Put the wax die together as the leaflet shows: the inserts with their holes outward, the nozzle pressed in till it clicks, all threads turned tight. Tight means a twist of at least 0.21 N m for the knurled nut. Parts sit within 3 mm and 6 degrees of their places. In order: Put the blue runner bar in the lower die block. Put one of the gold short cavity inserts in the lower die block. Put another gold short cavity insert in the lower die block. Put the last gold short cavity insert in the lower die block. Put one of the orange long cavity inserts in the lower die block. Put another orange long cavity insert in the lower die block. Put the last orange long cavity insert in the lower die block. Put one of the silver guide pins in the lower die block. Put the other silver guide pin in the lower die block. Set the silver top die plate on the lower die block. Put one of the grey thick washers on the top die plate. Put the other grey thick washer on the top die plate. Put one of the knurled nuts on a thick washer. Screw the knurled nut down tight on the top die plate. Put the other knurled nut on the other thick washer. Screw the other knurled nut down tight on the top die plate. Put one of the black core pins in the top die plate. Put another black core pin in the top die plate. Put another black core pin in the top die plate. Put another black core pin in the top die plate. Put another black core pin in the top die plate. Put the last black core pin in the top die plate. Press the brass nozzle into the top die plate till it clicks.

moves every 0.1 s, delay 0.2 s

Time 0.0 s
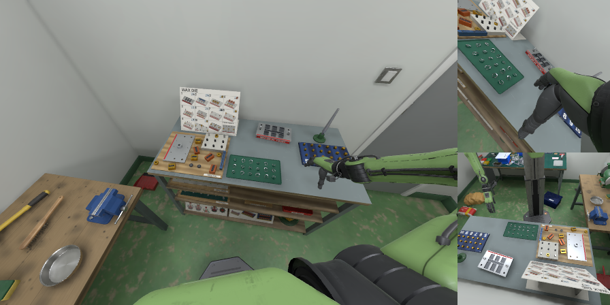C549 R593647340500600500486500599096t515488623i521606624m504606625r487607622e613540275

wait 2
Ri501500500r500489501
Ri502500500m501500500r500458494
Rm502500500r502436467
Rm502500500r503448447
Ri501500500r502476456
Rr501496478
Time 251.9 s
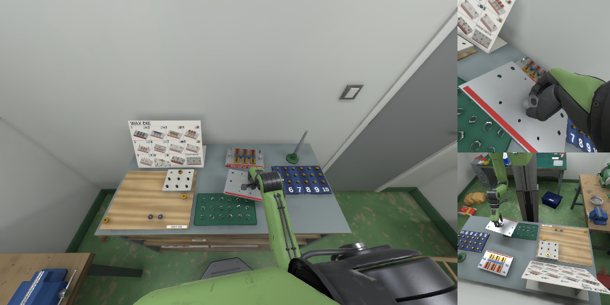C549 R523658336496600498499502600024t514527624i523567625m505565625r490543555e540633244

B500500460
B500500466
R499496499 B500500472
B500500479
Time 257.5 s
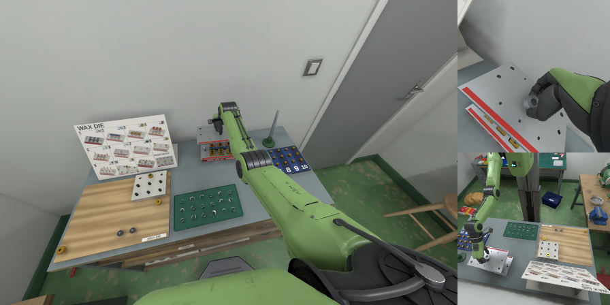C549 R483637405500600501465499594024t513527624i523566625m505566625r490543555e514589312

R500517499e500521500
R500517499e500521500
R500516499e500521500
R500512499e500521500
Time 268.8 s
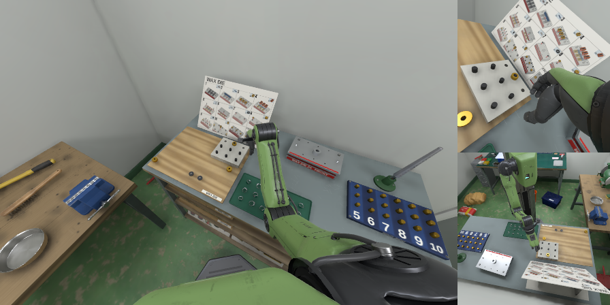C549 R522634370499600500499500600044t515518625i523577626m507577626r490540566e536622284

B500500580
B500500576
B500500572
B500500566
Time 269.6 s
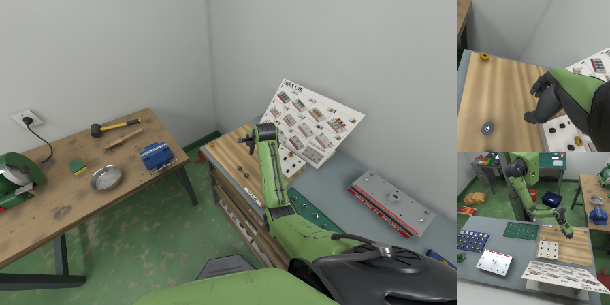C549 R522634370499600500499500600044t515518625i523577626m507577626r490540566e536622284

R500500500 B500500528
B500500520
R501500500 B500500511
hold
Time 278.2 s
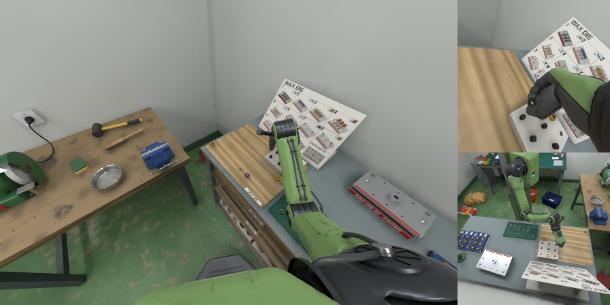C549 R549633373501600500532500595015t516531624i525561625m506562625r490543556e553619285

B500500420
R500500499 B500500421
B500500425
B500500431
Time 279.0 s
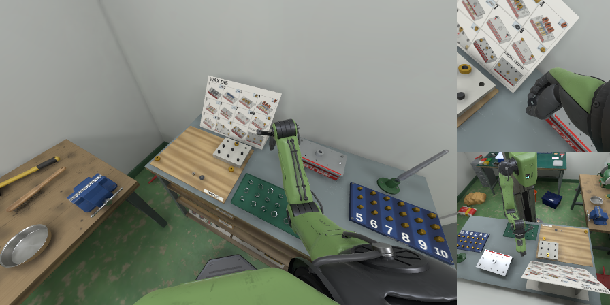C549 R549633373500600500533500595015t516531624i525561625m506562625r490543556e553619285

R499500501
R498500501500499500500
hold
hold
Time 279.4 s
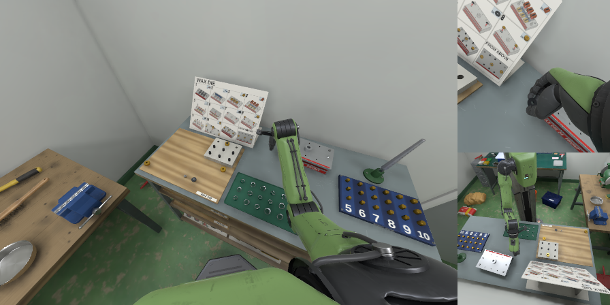C549 R548633373500600500532500595015t516531624i525561625m506562625r490543556e553619285

hold
R508500504500503500500
R517500510500506500500
R527500515500509500500
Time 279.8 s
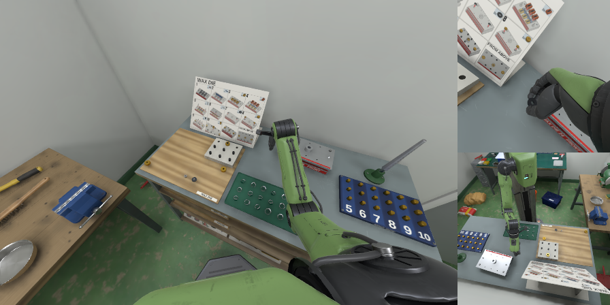C549 R549633373501600500533500594015t516531624i525561625m506562625r490543556e554618286

R534499518500510499500
R539499521500511499500
R542498522500512499500
R538499519501510500500
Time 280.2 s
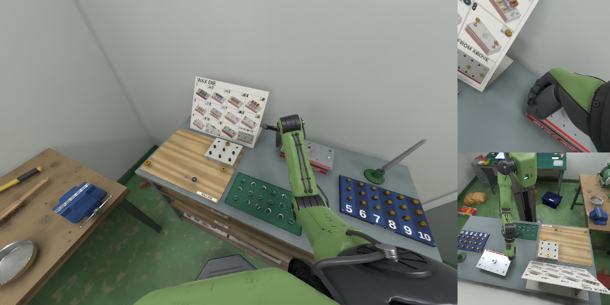C549 R562633380501600499546500589015t516531624i525561625m506562625r490543556e559613291

R532499515501508499500
R524499510501505499500
R517498507501504499500
R509499503
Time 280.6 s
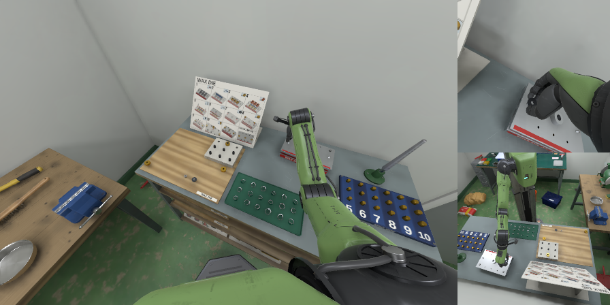C549 R575633387501600500556500583015t516531624i525561625m506562625r490543556e563607296

hold
hold
hold
R498509501500500501500
R496518502501500502500
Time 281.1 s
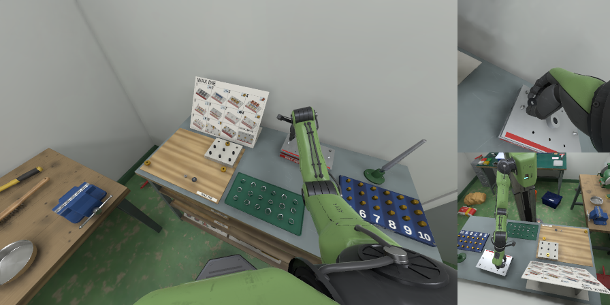C549 R578633388502600500557499582015t516531624i525561625m506562625r490543556e564606296

R496519501
R498513500
R499506500
hold
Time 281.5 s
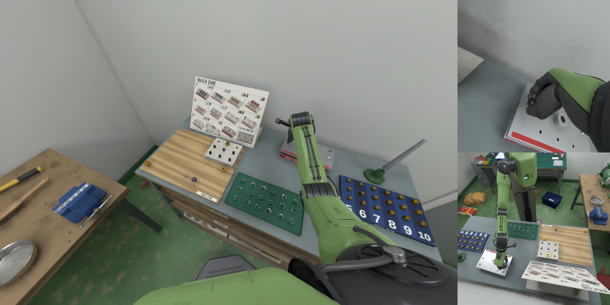C549 R576639388500600501557499582015t516531624i525561625m506562625r490543556e563608295

R500500500
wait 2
R500501500
R500502501
hold
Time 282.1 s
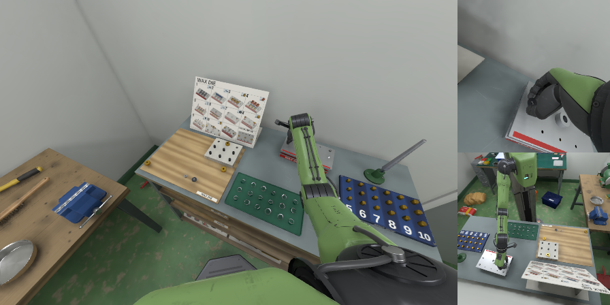C549 R576640388500600501557499582015t516531624i525561625m506562625r490543556e563608295

R500501500
R499502500
R500503500500500500500
R500503500
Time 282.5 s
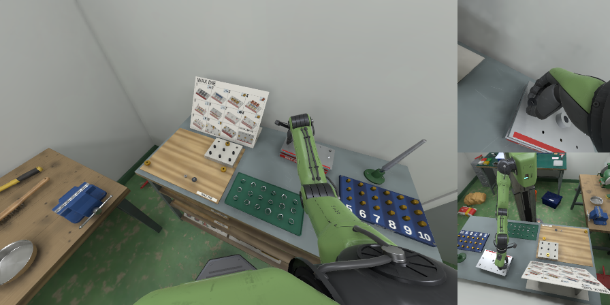C549 R576641388500600501557499582015t516531624i525561625m506562625r490543556e563608295

R500503500
hold
R499501500
hold
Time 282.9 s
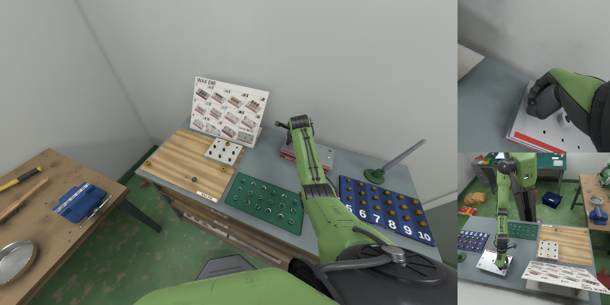C549 R576642388499600501557499582015t515531624i525561625m506562625r490543556e563608295

hold
Rt501505499i499496499m500498499
Rt501500500i500500501m500499500
Rt500498500i500502500m500501500
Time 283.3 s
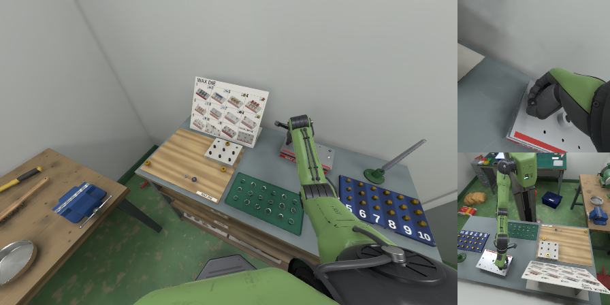C549 R576642389499600501557499582015t515531624i525561625m506562625r490543556e563608295

Rt500497500i500503500m500503500
Rt500497500i500504499m500504500
Rt500493500i500509500m500508500r500499502
Rt500492500i499508500r500499505
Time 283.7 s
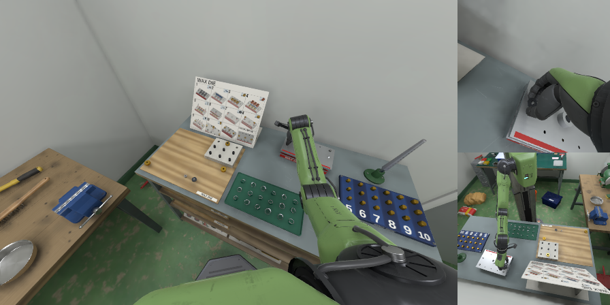C549 R576642389499600501557499582020t515529624i525564626m506565625r490543556e563608295

Rt500491500i499505500m500504500r500497506
Rt501493500r500498506
Rr500499505
hold
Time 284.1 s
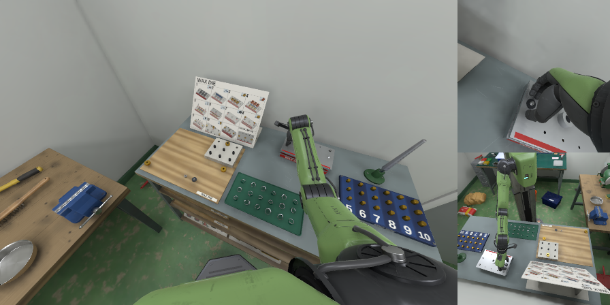C549 R576642389499600501557500582035t514521624i524571625m506571625r490540562e563608295

Rt500501500r500500503
Rt500505500i500498500m500498500r500500501
Rt500510499i499496499m500496499r500501498
Rt500511499i499495499m500495499r500500497
Rt500500501i500502500m500502500r500500501
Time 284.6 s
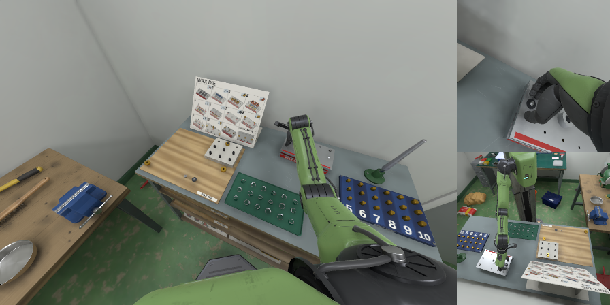C549 R576642388499600501557499582034t515521624i524570625m506570625r490540566e563608295

Rt500496501
R500499500t500493501
R500494500
R499487499t500496500
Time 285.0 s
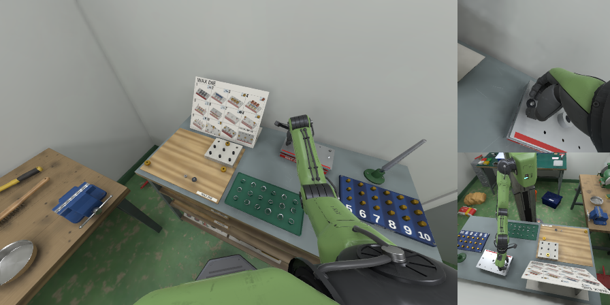C549 R576642389499600501557499582030t515525624i523570625m506570625r490540566e563608295

R495480495500499499500t500499500
R488479488499497498500t500501500
R477486478499494498500
R468494470499492499500
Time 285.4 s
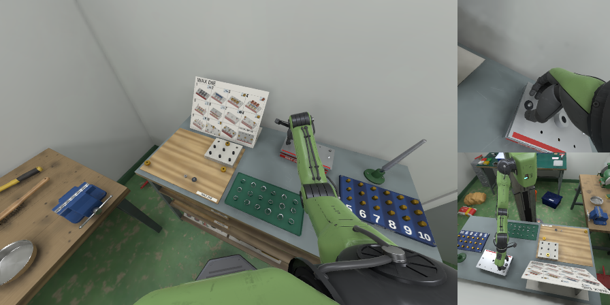C549 R575636387500600501556499583035t515521624i524571625m506571625r490540566e563608294

R464499465498490499500
R463500464498489499500
R463500463499489499500
R463500463499488500500
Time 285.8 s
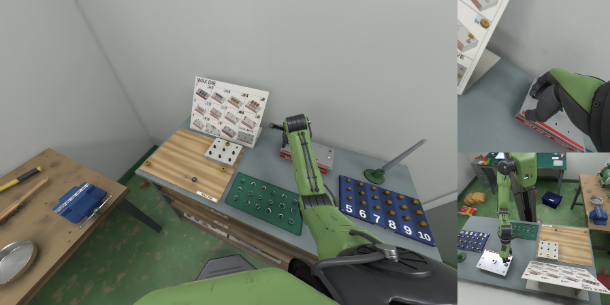C549 R563633375503600500546499589033t515522625i524571625m506571625r490540566e561616285

R463499463499487500500
R463500463499487501500
R464500463500487501500
R466500465500487501500
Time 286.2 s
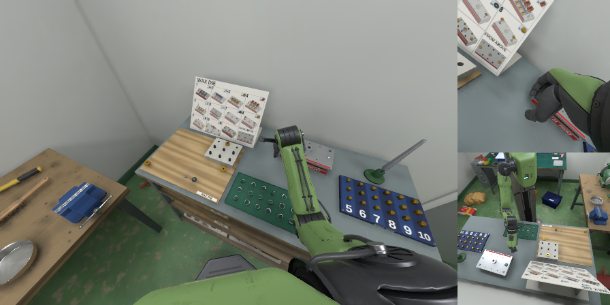C549 R548633360504600500530499595033t515522625i524571625m506571625r490540566e555624275

R471499469500489501500
R476499474499491501500
R482500481499493501500
R487500487500495501500
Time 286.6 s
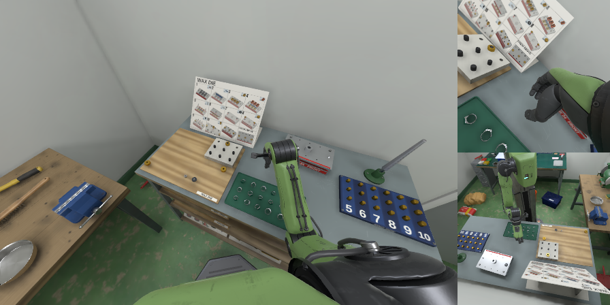C549 R536633346502600501514499599033t515522625i524571625m506571625r490540566e549629265

R493500494
R497500498
hold
hold
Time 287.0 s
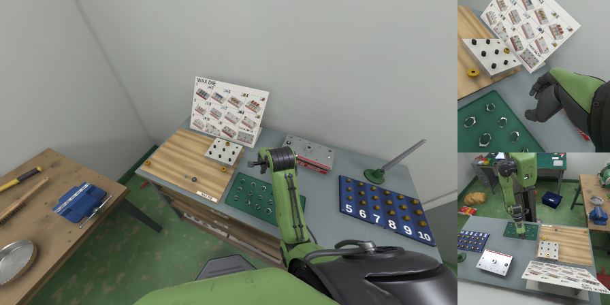C549 R531633342501600501508499600033t515522625i524571625m506571625r490540566e546630262

hold
B500500507
B500500519
B500500535
B500500549
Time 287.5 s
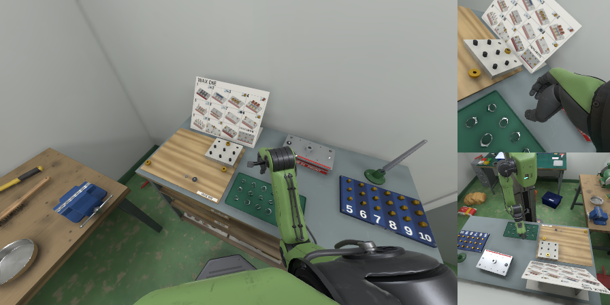C549 R531633342501600501508499600033t515522625i524571625m506571625r490540566e546630263

R498500501 B500500561
B500500570
B500500575
R499500500500500500500 B500500578
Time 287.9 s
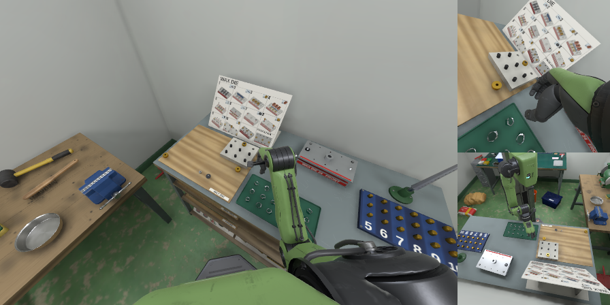C549 R531633342501600500508500600033t515522625i524571625m506571625r490540566e546630263

B500500579
B500500577
B500500571
B500500563
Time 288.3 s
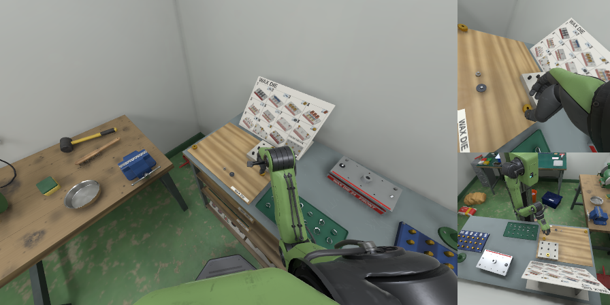C549 R531633342500600500508500600033t515522625i524571625m506571625r490540566e546630263

R501500499 B500500552
B500500540
B500500526
hold
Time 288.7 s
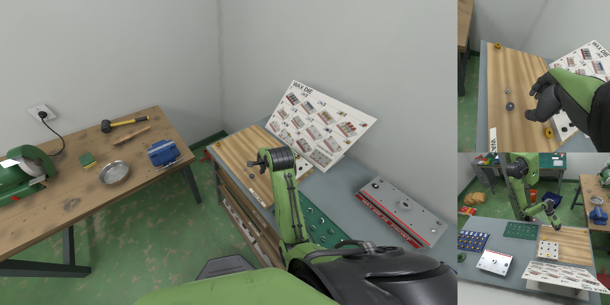C549 R531633342501600500508500600033t515522625i524571625m506571625r490540566e546630262

R501500499
hold
hold
hold
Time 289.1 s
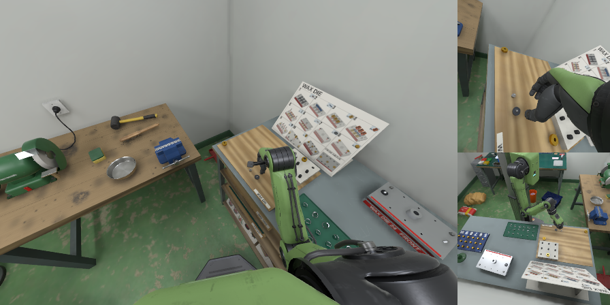C549 R531633342501600500508500600033t515522625i524571625m506571625r490540566e546630262

hold
R498509500500499500500t500501500i500499500
R496519499500498500500
R495527499500497501500
